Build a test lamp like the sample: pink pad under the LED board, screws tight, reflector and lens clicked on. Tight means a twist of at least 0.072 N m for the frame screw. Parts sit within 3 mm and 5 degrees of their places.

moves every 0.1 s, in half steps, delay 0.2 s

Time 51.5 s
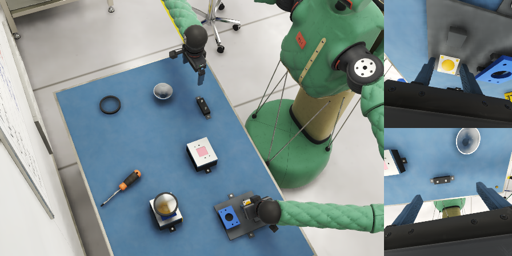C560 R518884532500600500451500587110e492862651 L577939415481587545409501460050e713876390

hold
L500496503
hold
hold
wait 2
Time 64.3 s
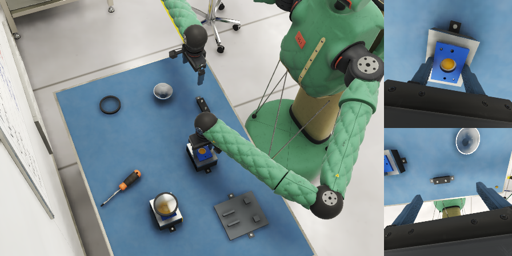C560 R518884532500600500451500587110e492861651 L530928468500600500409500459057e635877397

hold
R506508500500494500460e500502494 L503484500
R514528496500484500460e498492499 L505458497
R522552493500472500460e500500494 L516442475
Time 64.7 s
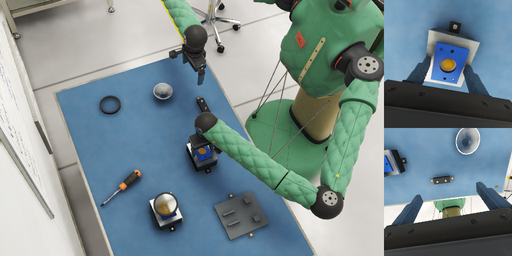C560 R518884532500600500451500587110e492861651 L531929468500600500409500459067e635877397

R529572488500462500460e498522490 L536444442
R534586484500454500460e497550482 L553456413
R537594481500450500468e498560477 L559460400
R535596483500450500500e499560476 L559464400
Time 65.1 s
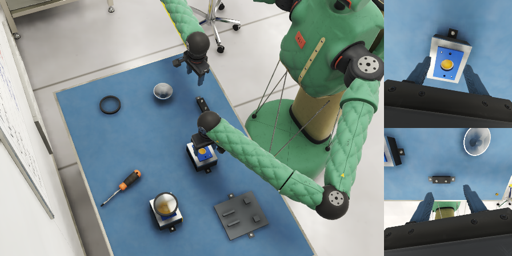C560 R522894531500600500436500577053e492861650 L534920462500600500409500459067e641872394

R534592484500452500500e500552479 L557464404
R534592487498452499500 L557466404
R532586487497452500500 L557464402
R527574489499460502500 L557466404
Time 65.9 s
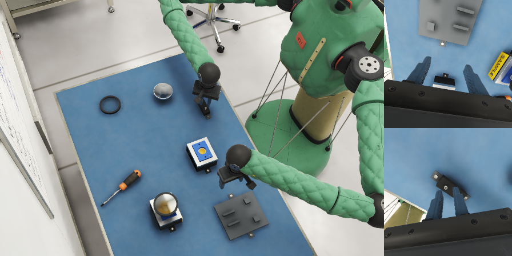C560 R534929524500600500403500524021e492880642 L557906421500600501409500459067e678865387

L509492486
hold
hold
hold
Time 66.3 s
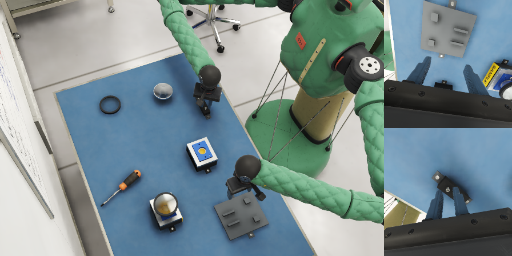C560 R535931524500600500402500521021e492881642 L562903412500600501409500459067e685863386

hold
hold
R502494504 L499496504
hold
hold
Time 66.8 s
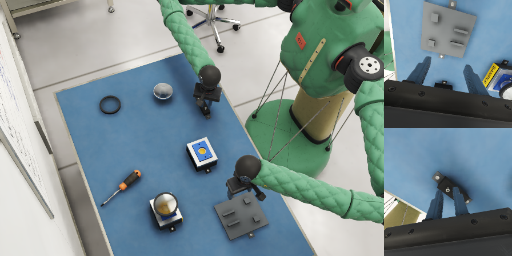C560 R535931524500600500402500521021e492881642 L562903412500600500409500459067e685863386

hold
R502510504
R503522505
R503526505
R502518504
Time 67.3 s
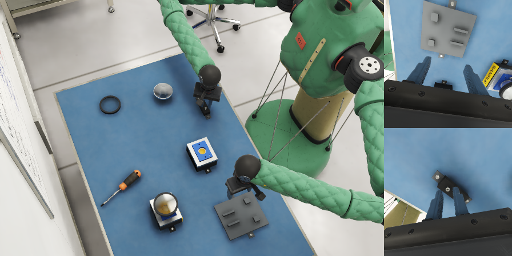C560 R535932524500600500402500521021e492882642 L562903412500600500409500459067e685863386

R503510503
hold
R502498501
R500496503498500499485
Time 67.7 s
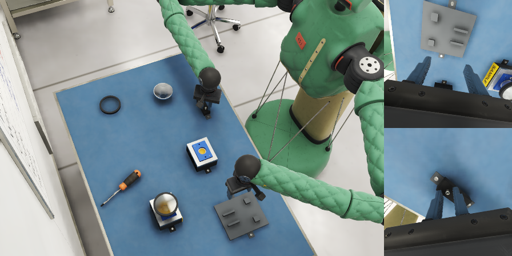C560 R536936525500600500402500521021e493884643 L562903412500600500409500459067e685863386

hold
R500498503
hold
hold
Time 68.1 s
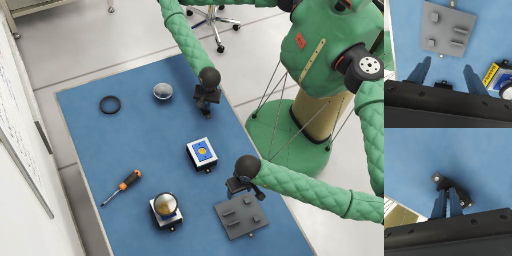C560 R536936525500600500402500521008e493884643 L562903412500600500409500459067e685863386

hold
R500476500
R500454494500498500500
R496442468500496500500
R492446438500496500500e493472428
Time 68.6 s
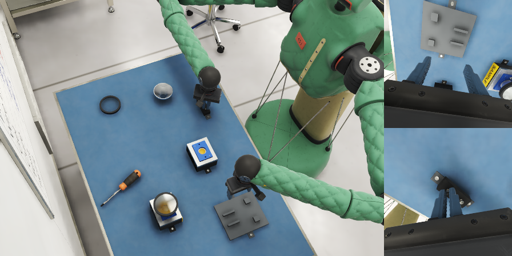C560 R535933524500600500402501521008e493884643 L562903412500600500409500459067e685863386

R489454414500494500500 L502496501
R487464407500492500500
R486470405499492502500
R485470403499494502500
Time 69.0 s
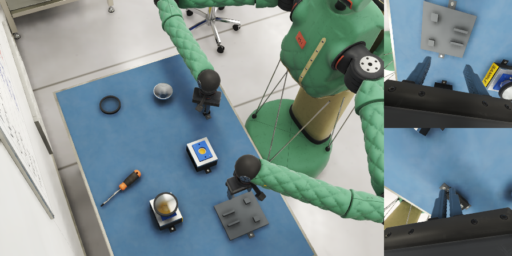C560 R533924511501600500401501517008e491877631 L562903412500600500409500459067e685863386

R486472402499494502500
R486478402499492502500
R486490405499492502500
R487502416500494500500
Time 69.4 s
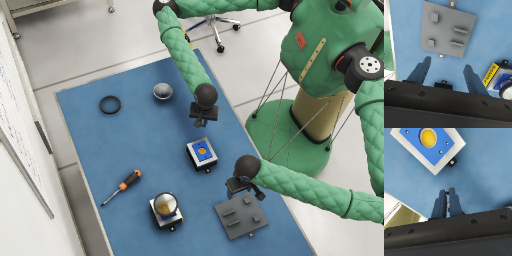C560 R530918490500600500401500512008e492874612 L562903412500600500409500459067e685863386

R491518448
R497528476497498500500
R500524497
hold
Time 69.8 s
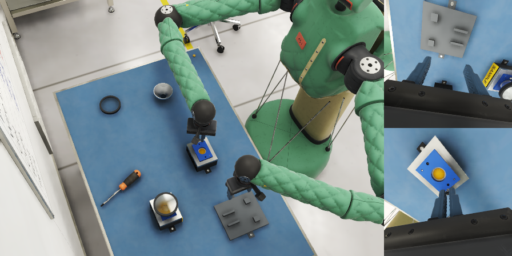C560 R528920475501600501400500508008e494874597 L562903412500600500409500459067e685863386

R500498503
hold
hold
hold
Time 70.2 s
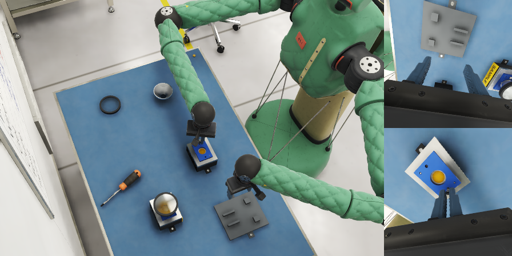C560 R528923475500600500400500508008e494875597 L562903412500600500409500459067e685863386

R500498503500494500500
R500498503500484500500
R502500501500482500500
R502502501
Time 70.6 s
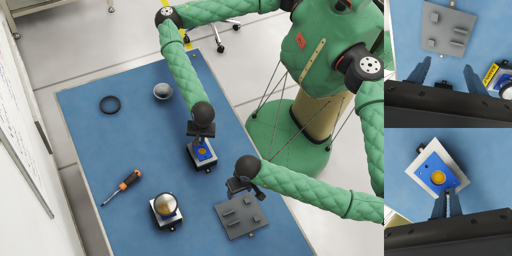C560 R528923475500600500400500505008e495875597 L562903412500600500409500459067e685863386

R502506501
R500508503
R500506503
R500504503
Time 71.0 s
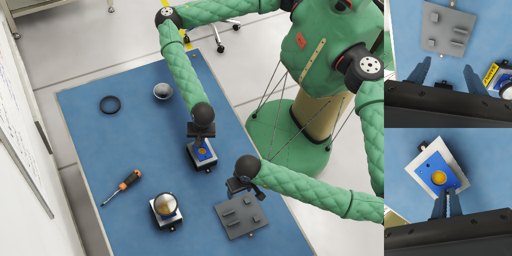C560 R528925475500600500400500498008e495876597 L562903412500600500409500459067e685863386

R502504501
hold
R500498503
hold
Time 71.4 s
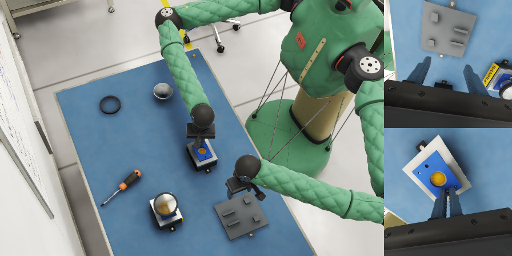C560 R527926475500600500400500498008e495877597 L562903412500600500409500459067e685863386

hold
hold
hold
hold
R502496501499506502500
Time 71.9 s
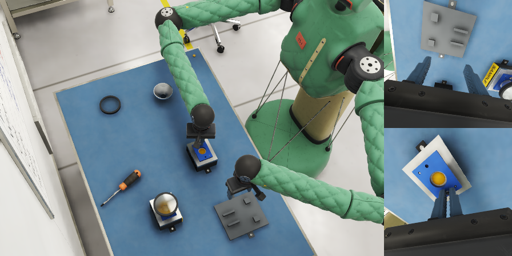C560 R527926475500600500400500498008e495877597 L562903412500600500409500459067e685863386

R502496501499544502500
R502496501500586500500
R500498503500610500500
R500498503500616500500
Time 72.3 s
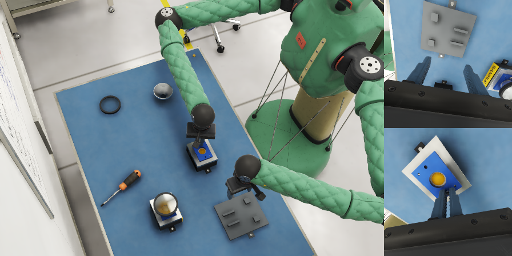C560 R527926475500600500402500518008e495878597 L562903412500600500409500459067e685863386

R500498503500618500500
R500498503500614500500
R500498503499614502500
R500498503499616502500
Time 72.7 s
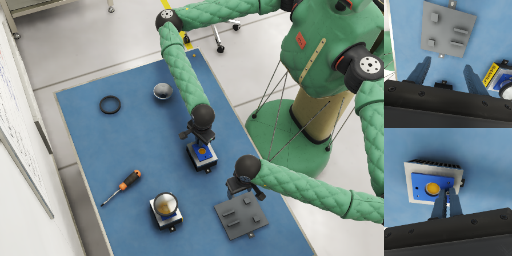C560 R528926475500600500438500578008e495880596 L562903412500600500409500459067e685863386

R500498503500616500500
R500498503500616500500e508530491
R500498503500616500500
R500498503499616502500
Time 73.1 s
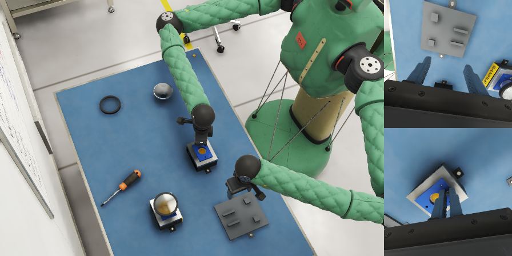C560 R528926475500600500513500599008e496883596 L562903412500600500409500459067e685863386

R500498503500616500500
R500498503500616500500
R500498503500614500500
R500498503499614502500e511534491
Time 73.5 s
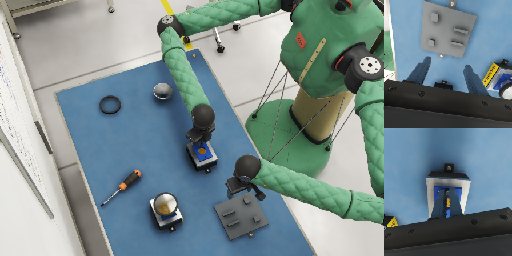C560 R527926474500600500588499548008e497889596 L562903412500600500409500459067e685863386

R500498503499616502500
R502498504500614500500
R502498504500616500500
R502498504500614500500
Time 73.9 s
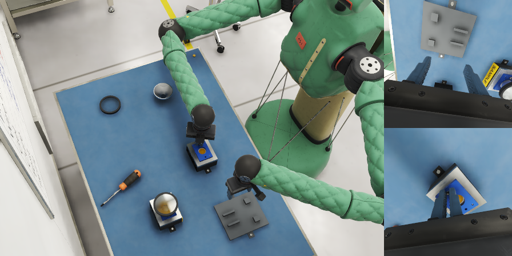C560 R527926474500600500598500480008e498894595 L562903412500600500409500459067e685863386

R502498504500616500500
R502498504500616500500e517542486
R502498504500616500500
R500498503500616500500
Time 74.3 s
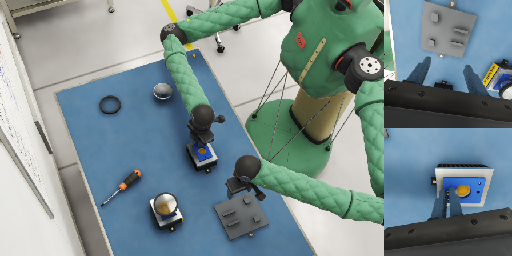C560 R527926475500600500552500415008e500899595 L562903412500600500409500459067e685863386

R502498501500614500500
R502498501500616500500
R502498501498614499500
R500498503498606499500
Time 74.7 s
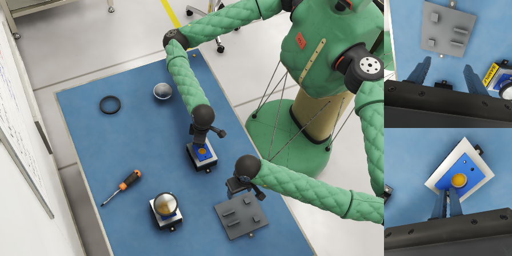C560 R527926475500600500473500404008e503907593 L562903412500600500409500459067e685863386

R500498503500572500500
hold
hold
hold
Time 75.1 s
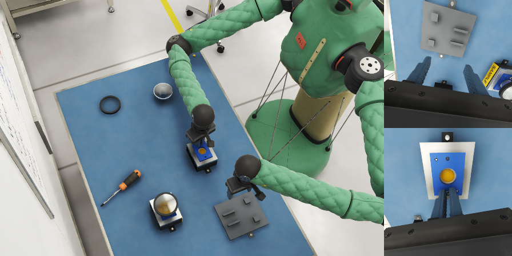C560 R527926475500600500418500443008e506914591 L562903412500600500409500459067e685863386

R502498501500500500507
hold
hold
hold
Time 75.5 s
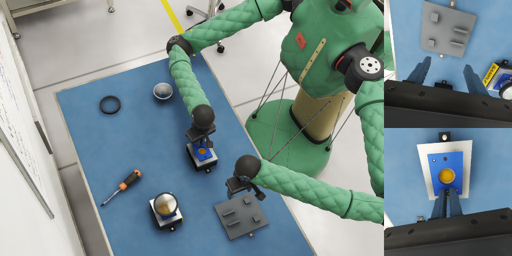C560 R527926475500600500416500446015e507914591 L562903412500600500409500459067e685863386

R502496504498474499500
R502496504498432499500e493482502
R500496503500398500500
R500498503500384500500
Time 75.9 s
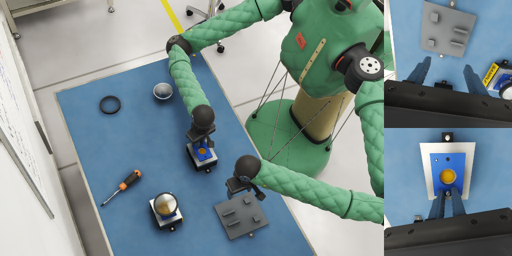C560 R527926475500600500423500436015e506914591 L562903412500600500409500459067e685863386

R500498503500384500500
R500496503500384500500
R502496501500386500500
R500498503498384499500e491474498
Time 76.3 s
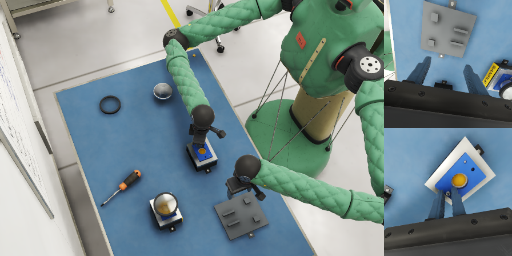C560 R527926475500600500503500400015e502904594 L562903412500600500409500459067e685862386

R500496503498384499500
R502496504500386500500
R502494501499384502500
R502498501500384500500
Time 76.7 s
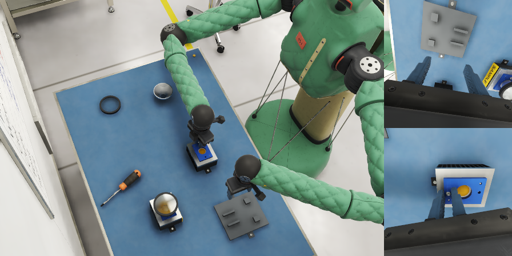C560 R527926475500600500568500427015e500899595 L562903412500600500409500459067e685863386

R502498501498386499500
R500498503498386499500
R500496503500384500500
R500496503500384500500e498484493
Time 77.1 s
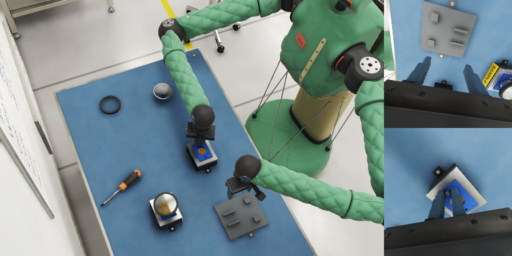C560 R528926474500600500600500500015e498892595 L562903412500600500409500459067e685863386

R502496504500384500500
R500498503500384500500
R500496503500384500500
R502498501500384500500
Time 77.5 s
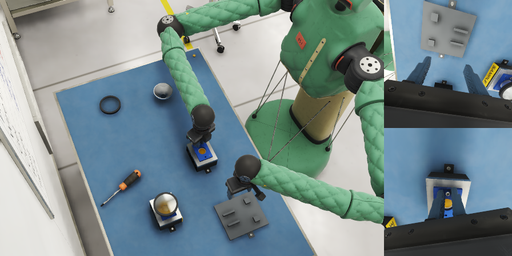C560 R527926475500600500568500573015e497888596 L562903412500600500409500459067e685863386

R502496501500386500500
R500496503500386500500
R502498504500386500500
R502496504500382500500
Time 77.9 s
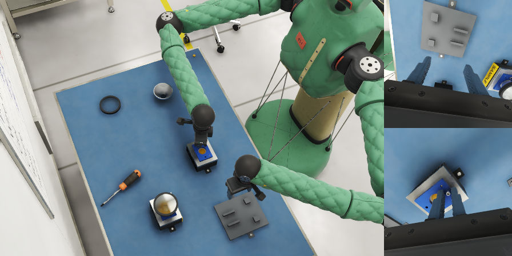C560 R527926474500600500493500600015e496883596 L562903412500600500409500459067e685863386

R502496501500384500500
R500498503500382500500
R502498501500386500500e502498491
R500496503500382500500
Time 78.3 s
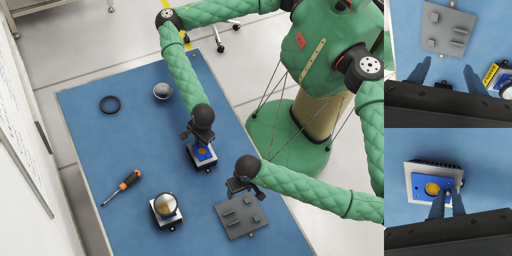C560 R527927475500600500422500563015e495878597 L562903412500600500409500459067e685863386

R500496503500408500500
R500496503500452500500
hold
hold
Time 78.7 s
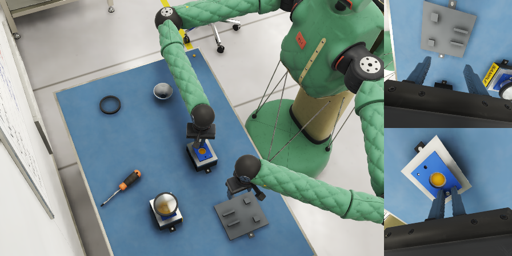C560 R527926475500600500400500498015e495876597 L562903412500600500409500459067e685862386

R500498503500502500492
hold
hold
hold
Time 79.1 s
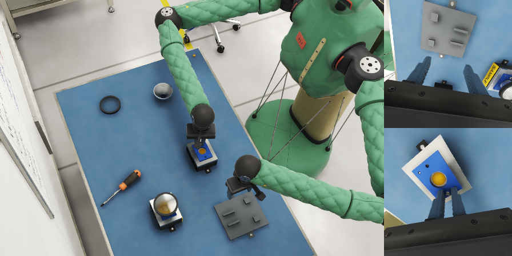C560 R527927475500600500400500496014e495876597 L562903412500600500409500459067e685862386

hold
R500496503500500500497
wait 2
R500496503500546500500
R500496503500590500500
R500496503500616500500
R500496503500616500500
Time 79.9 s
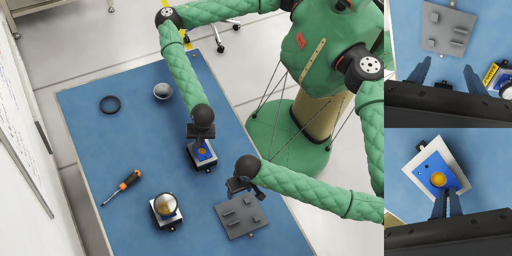C560 R527927475500600500400500505008e495877597 L562903412500600500409500459067e685862386

R500496503500614500500
R500496503500616500500
R500496503500618500500
R500496503500616500500
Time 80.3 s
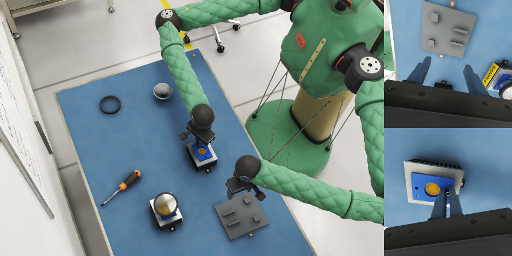C560 R527927475501600500435500576008e495879597 L562903412500600500409500459067e685862386

R500496503500614500500e508530491
R500496503500616500500
R500496503500616500500
R500496503502616501500
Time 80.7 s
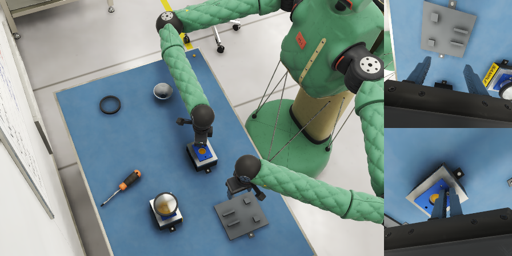C560 R528927475501600500512500599008e496884597 L562903412500600500409500459067e685862386

R500496503502616501500
R500496503499616502500
R500496503499614502500
R500496503500616500500
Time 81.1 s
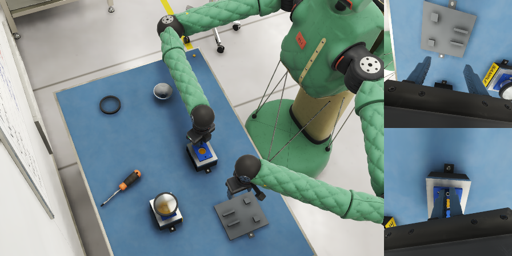C560 R527927475500600500582499558008e497888596 L562903412500600500409500459067e685862386

R500496503500618500500e513536485
R500496503500616500500
R500496503500614500500
R500496503500616500500
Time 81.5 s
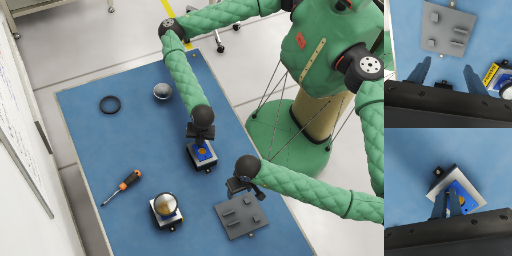C560 R527927475500600500598500480008e498893596 L562903412500600500409500459067e685862386

R500496503500616500500
R500496503500616500500
R500496503500614500500
R500496503500618500500e519542484
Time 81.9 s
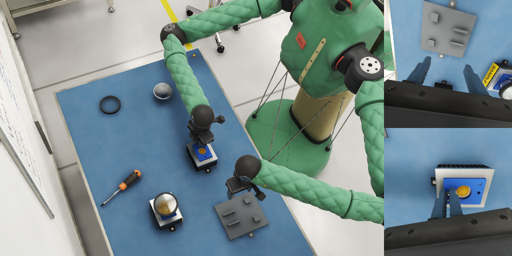C560 R527927475500600500552500415008e500900595 L562903412500600500409500459067e685863386

R500496503500618500500
R500496503500616500500
R500496503500616500500
R502496501500608500500
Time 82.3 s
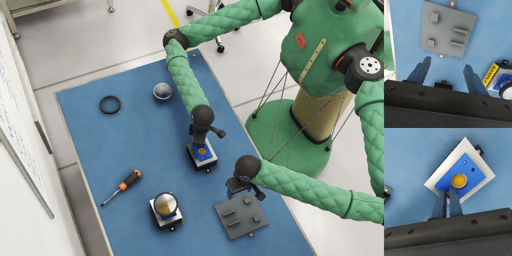C560 R527927475500600500464500407008e504909593 L562903412500600500409500459067e685863386

R502496501500570500500
R502496501500530500500
hold
hold
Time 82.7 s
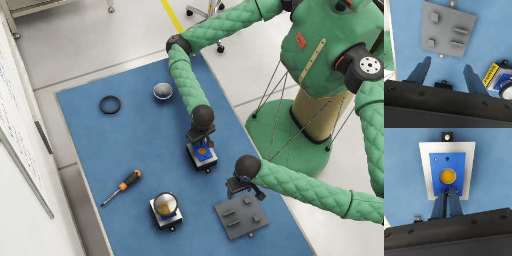C560 R527927475500600500417500444008e506914592 L562903412500600500409500459067e685863386

R500496503500500500507
hold
hold
hold
